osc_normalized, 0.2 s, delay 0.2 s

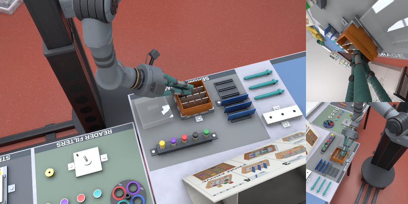R 300 -362 54, 81 1 -59, -59 -1 -81, 9. Camera 88 -939 924, 8 54 -84, 97 -24 -6

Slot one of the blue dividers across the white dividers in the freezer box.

[0.117, -0.097, 0.091, 0.009, 0.040, -0.004, 0.78]
